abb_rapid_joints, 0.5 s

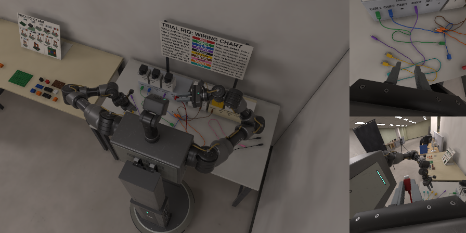R joints 69 29 -27 133 -61 27 101, 330 -20 637, -32 91 -25, 94 33 0, 17. L joints 47 69 -71 131 -60 -36 112, 392 341 209, 34 -16 -93, -42 -91 0, 36. Torso joints 926. Base. Camera -399 -306 1874, 44 19 -88, 37 -93 -1
T_ROB_R: MoveAbsJ [68.6,28.7,-27.3,132.7,-61.2,26.8,100.8], vmax, fine, tool0;
T_ROB_R: g_MoveTo 16.8;
T_ROB_L: MoveAbsJ [46.8,68.7,-71.1,131.2,-60.1,-35.8,111.6], vmax, fine, tool0;
T_ROB_L: g_MoveTo 36.4;
Set_torso [926.1];
Set_base [0.0,0.0,0.0];

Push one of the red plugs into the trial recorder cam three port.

T_ROB_R: MoveAbsJ [63.6,28.3,-38.5,129.1,-68.5,21.9,83.5], vmax, fine, tool0;
T_ROB_R: g_MoveTo 0.0;
T_ROB_L: MoveAbsJ [46.8,68.6,-71.1,131.3,-60.2,-35.9,111.8], vmax, fine, tool0;
